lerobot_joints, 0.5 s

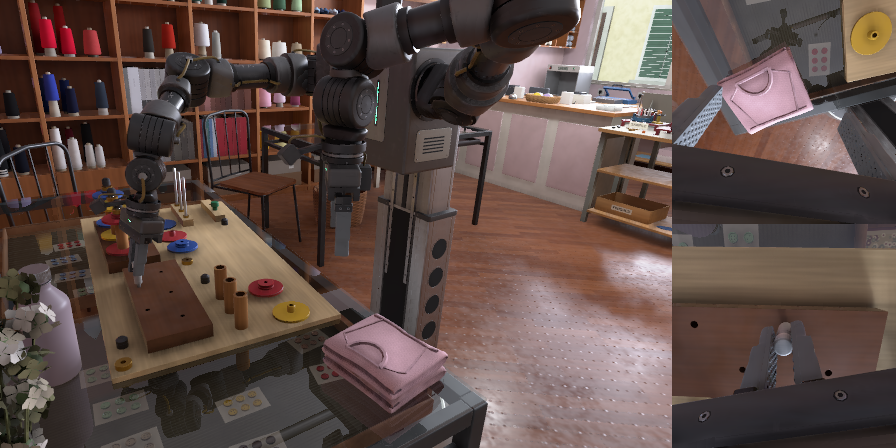R joints 91 3 -119 64 -57 3 -32, 649 -81 88, 21 3 -98, 13 -99 0, 15. L joints 126 48 -125 127 -70 15 -48, 424 330 265, 0 0 -100, -55 -84 0, 110. Torso joints 758. Base. Camera 855 878 548, -57 -74 -36, -80 60 4
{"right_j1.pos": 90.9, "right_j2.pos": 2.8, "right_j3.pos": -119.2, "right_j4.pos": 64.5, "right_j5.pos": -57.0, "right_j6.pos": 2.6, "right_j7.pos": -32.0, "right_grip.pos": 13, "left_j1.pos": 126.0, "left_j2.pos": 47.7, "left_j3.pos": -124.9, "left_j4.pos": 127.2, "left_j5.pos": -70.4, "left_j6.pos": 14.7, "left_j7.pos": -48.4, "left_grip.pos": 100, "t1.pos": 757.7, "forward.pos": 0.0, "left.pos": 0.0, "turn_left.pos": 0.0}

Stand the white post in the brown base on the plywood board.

{"right_j1.pos": 88.9, "right_j2.pos": 2.1, "right_j3.pos": -120.1, "right_j4.pos": 62.1, "right_j5.pos": -55.9, "right_j6.pos": 2.7, "right_j7.pos": -33.1, "right_grip.pos": 0, "left_j1.pos": 125.9, "left_j2.pos": 47.5, "left_j3.pos": -124.9, "left_j4.pos": 126.7, "left_j5.pos": -70.4, "left_j6.pos": 14.9, "left_j7.pos": -48.7, "left_grip.pos": 100, "t1.pos": 756.8, "forward.pos": 0.0, "left.pos": 0.0, "turn_left.pos": 0.0}
